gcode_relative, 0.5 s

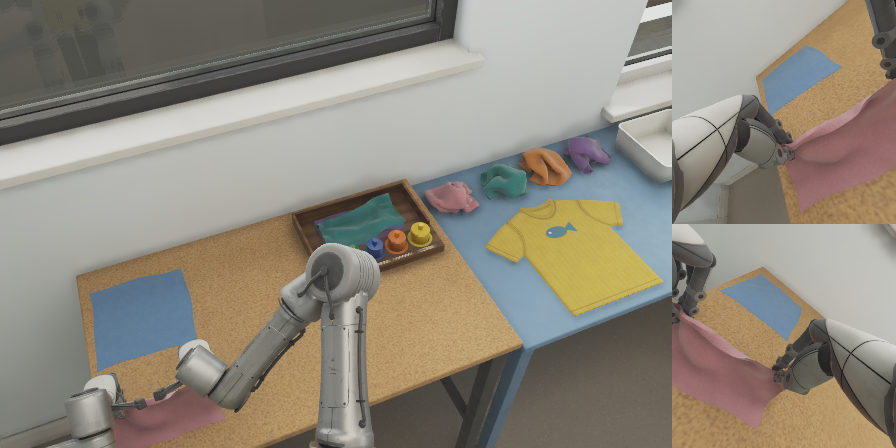R 542 -68 96, 0 0 -100, 100 0 0, 0, tips 17 42 134, 26 52 135, 3 49 134, -11 49 131. L 548 110 71, 0 0 -100, -100 -1 0, 0, tips 17 -40 135, 25 -53 135, 9 -54 137, -12 -51 132. Base. Camera -225 -116 1338, 64 -24 -73, -37 -93 -2

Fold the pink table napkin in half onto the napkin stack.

T1 G91 G1 X0.5 Y-0.2 Z-0.4 A0.2 B-0.1 C0.0 S0.0
T2 G91 G1 X-0.4 Y0.6 Z2.4 A0.0 B0.0 C0.0 S0.6
